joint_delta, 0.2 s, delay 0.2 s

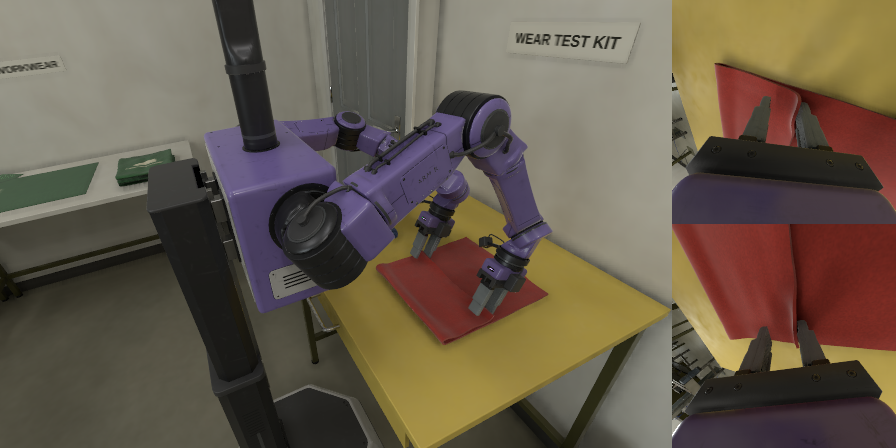R joints 119 -6 0 87 23 -66 109, 451 -209 872, -42 0 -91, 91 0 -42, 38. L joints 87 13 69 73 -36 -98 -6, 453 34 872, -41 1 -91, 91 0 -41, 38. Torso joints 800. Base. Camera -60 -627 1502, 31 79 -53, 91 -40 -8

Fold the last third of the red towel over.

R535498494517478602458500 L533514497526407566494500 B500500500
